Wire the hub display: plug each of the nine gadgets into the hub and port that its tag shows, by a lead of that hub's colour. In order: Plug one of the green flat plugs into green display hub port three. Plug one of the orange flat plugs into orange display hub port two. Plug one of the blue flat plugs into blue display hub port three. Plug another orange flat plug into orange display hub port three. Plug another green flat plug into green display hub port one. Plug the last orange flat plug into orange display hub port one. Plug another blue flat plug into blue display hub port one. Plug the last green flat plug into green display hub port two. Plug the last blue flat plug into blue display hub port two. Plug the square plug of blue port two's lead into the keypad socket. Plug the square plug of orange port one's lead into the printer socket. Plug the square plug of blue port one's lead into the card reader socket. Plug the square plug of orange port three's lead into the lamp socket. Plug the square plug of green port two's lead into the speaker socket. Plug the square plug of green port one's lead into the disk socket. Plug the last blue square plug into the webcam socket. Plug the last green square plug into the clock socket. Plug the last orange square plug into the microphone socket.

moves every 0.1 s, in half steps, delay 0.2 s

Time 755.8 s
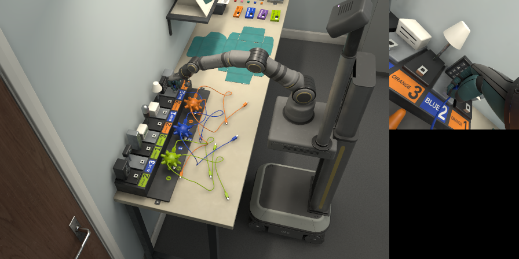C550 R449842606493600503407493537000t512531603i516542602m506536556e545771570

Rt500499500i496517502m500501505
Ri495514501m500501506
Ri499499500
R500504507i501493500m500502506
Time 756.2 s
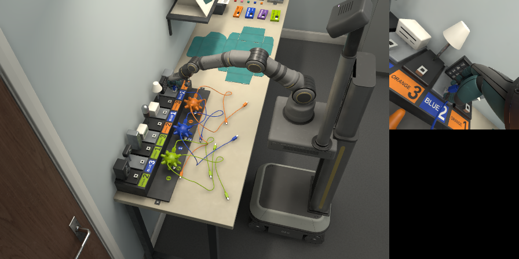C550 R449842607493600503407492536014t513522604i512561606m505535559e545771570

R499504508497500500500i501492500m500503506
Ri501495500
R500504510m500504505
hold
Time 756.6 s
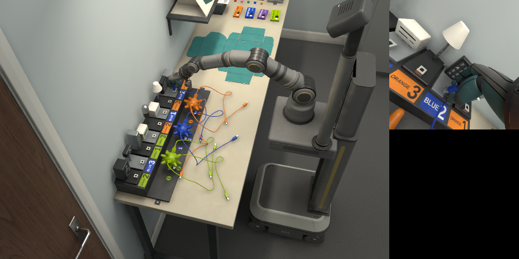C550 R449841607493600503407492536013t513522604i512559606m505535562e545771570

Rm499504505
hold
Rm499503504
Ri500499499
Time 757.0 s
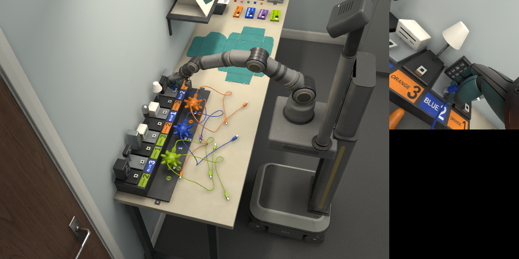C550 R449841607493600503407492536013t513522604i513558606m505536563e545771570

R499504508t499498500i500500499
R499498508
R498490511t500499500
R497478512496496495500m500503503
R493462515496490491500
R493444515495488486500
R495432514495488486500
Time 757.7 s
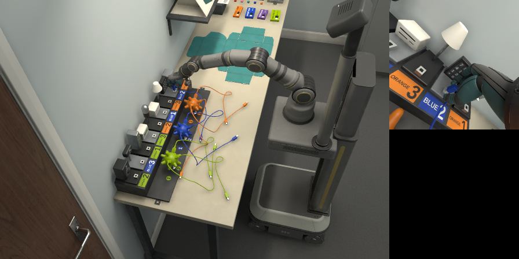C550 R449840607494600502407493536015t513520604i513558605m505537564e545771570

R496432508
R499442506m500499498
R500462503m500498498
hold
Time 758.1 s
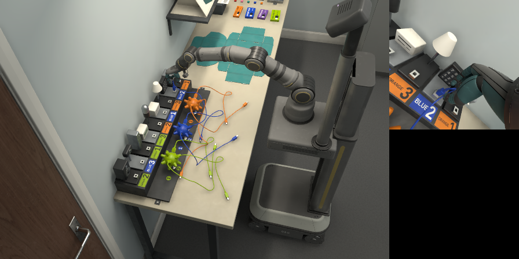C550 R448831609500600500405500530016t513521604i513558605m505540566e545772574

R501490502
Rm500499499
hold
Rm500499499
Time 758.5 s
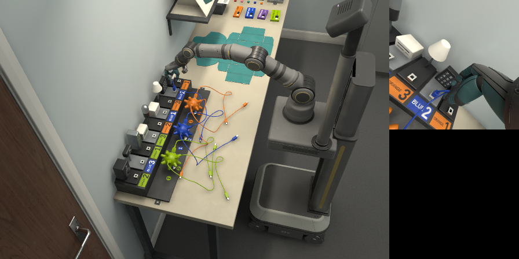C550 R448827609501600500405501530015t513521604i513558605m505538564e545772574

hold
Rt500497501i500505502
Rt499487502i499515502
Rt500477501i500524500
Rt500474498i500525497
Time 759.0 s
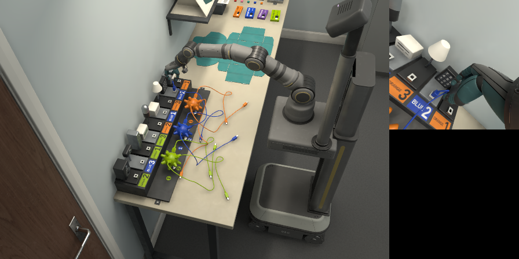C550 R448826609501600500405501530018t513519605i513561606m505537563e545772574

Rt501481497
hold
hold
hold
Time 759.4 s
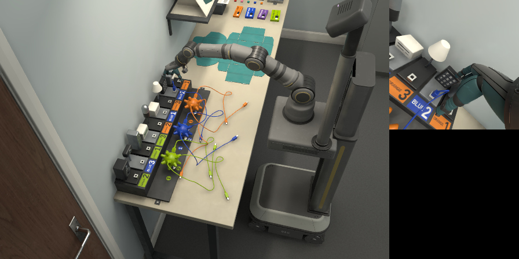C550 R448826609501600500405501530058t513492604i512588604m505537563e545772574

hold
R500502493504496502500t500502500i500493501
R499506486508496501500t500507501i500487495
R499510481508496501500t500510498i500484489
R498516484t499512492i500488487
R496522488t500513487i501490492
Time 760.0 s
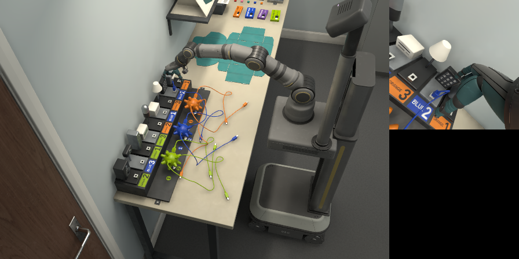C550 R448827608500600501404500529054t513493604i512581604m505537563e546771573

R499526491t500510489i501490497
R498532494t500511493i501490499
R499534496t501509497i501495500
R500536500t501506499i501496500
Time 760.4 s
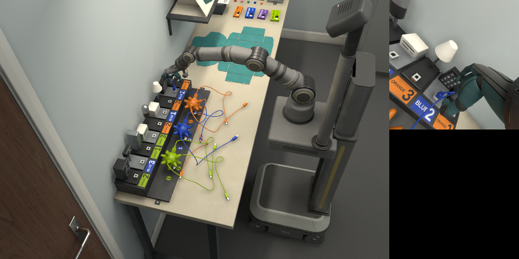C550 R447830606500600504404499528030t513509593i513565592m505537563e545771571

R502536503
R503532508t500501500i500498500
R504526512t500502500
R504516512t500503500
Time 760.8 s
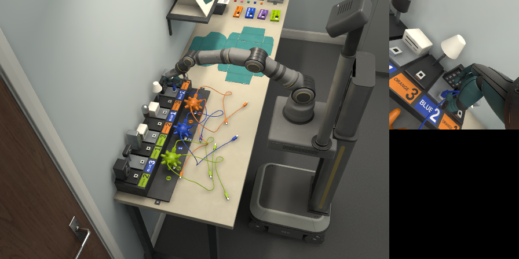C550 R447835606500600504404499528018t514517591i515558592m505537563e545772571

R504510512t500504500
Rt500501499i500497499m500500499
Rt500501500i500499500m501500500
Rt500501499i500498499
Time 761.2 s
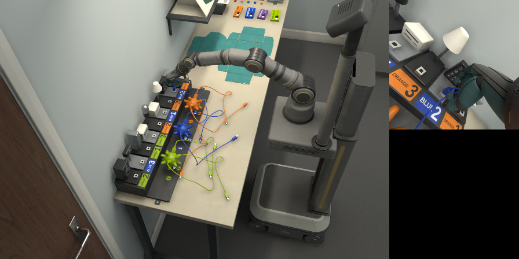C550 R448838607500600504404499528015t514520591i514557592m505537562e544773572

Rt500501500i500501500m500500501
hold
Rm499500502
hold
hold
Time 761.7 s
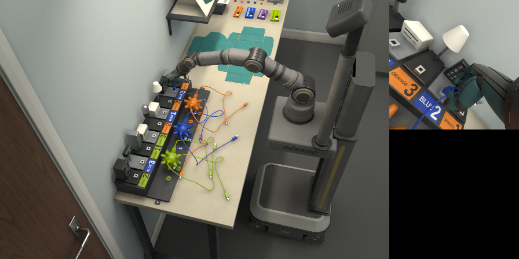C550 R448839608500600504404499528012t514522590i514557591m505536562e544773573

R501504502498500501500
R502508503495500504500e502498499
Re502498499
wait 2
Rm501501501
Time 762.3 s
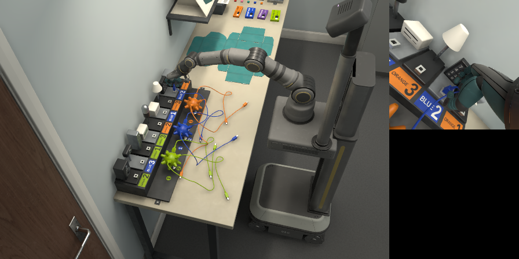C550 R448839608499600502404498528012t514522590i514557591m505536562e544773573

hold
Rt500502500i500498500
Rt500505500i500496500m500500501
Rt501504500i501495500m499500500
Rt501503500i501495500
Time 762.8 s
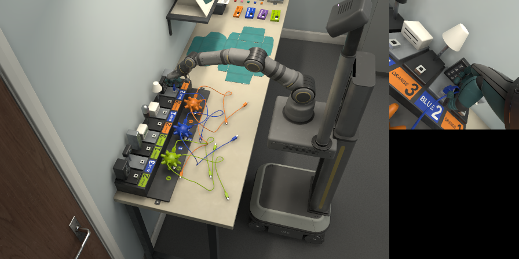C550 R448840608498600502404498528012t514522590i514556591m506537562e544773573

Rt500502500i500495500
Rt500502500i500495500
Rt500502500i500495500
Rt500502500i501495500
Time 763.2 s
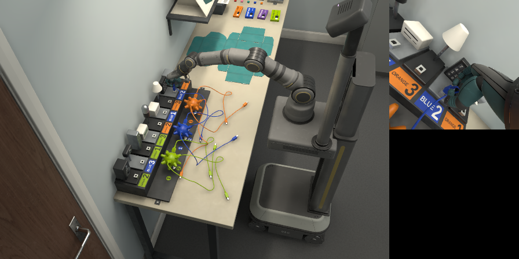C550 R448840608498600502404498528005t515526590i515551591m505537561e544773573

Rt500503500i501495500
Rt500504500i500501500
Rt500502500
Rt501509495i502490494m501500500
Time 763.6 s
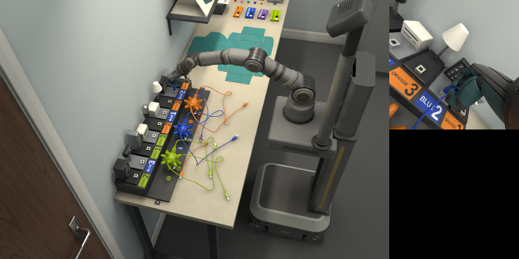C550 R448840608498600502404498528000t515529590i516546592m505537561e544773573

Rt502517488i504481486m500500498
Rt504524482i506476480m500500497
R501502502i506476479
R501504502t504524481m500500497
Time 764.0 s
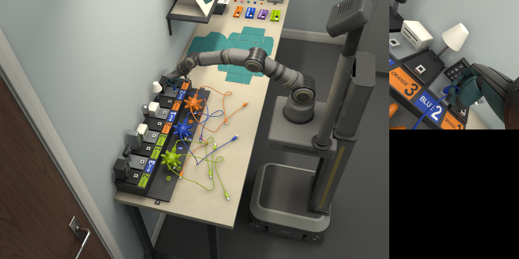C550 R448840608498600502404498528000t515530590i516546592m505537560e544773573

R501506502499502498500t504525480i506476478
R500508503m500500497
R498510501498500497500
R498510501498500497500
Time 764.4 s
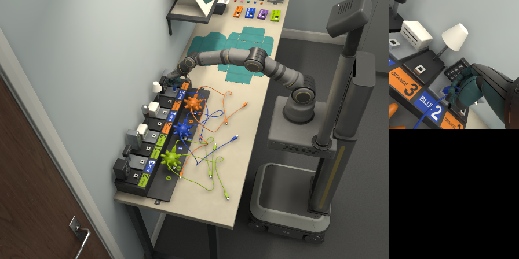C550 R448840608498600502404498528000t515530591i516546592m505537557e544773573

R498514501t504525480i506475477m500500498
R500518500
R501522502
R500524500
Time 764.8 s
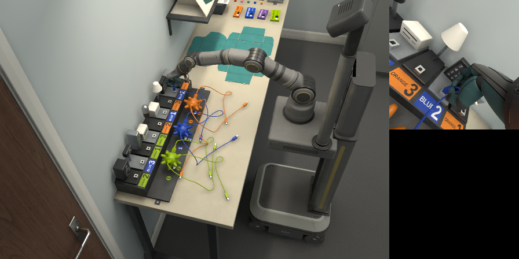C550 R448840608499600501404499528000t515531591i516546593m505537554e544774573

R501524502
R501528502
R501532502
R501534502
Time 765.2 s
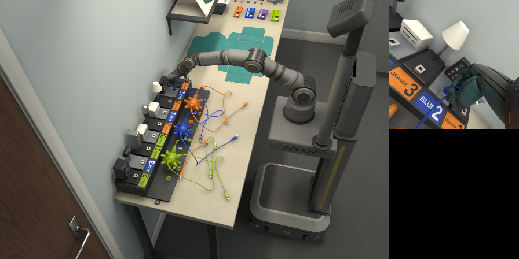C550 R448840608499600501404499528000t515531591i516546592m505537554e543774573

R501536502
R500536500
hold
hold
R502534499
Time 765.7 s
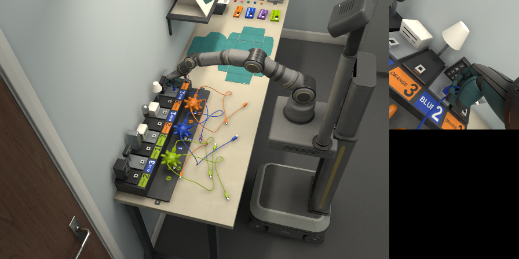C550 R448841608498600501404498528000t515530590i516546592m505537554e543774573

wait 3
R501522502
R501512502t504525482i506476479m500501499
R501510502t503518489i504483487m500500501
Rt500504498i500499497m500500505
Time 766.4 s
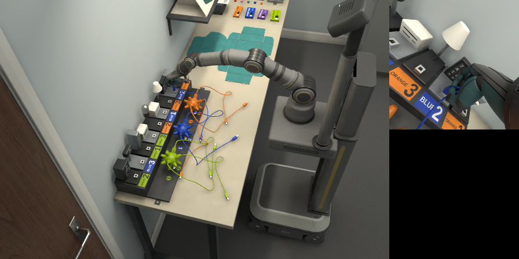C550 R448841608499600501404498528000t515530590i516546592m505537553e543775573

Rt499491501i498512499m500499508
Rt499488502i498514500m500500505
Rt499486503i498515501m500500504
Rt499492500i499506500m500501506
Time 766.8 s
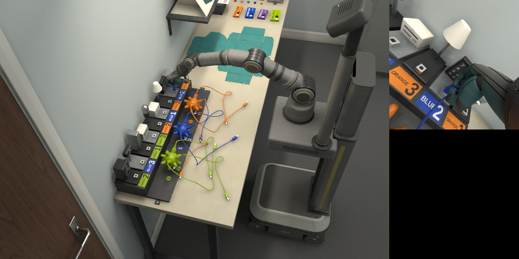C550 R448841608500600501404500528003t515528589i515551590m505536558e543775573

Rt500499499i500503500
R494500499m500501506
R492484489
R491462474i499503501
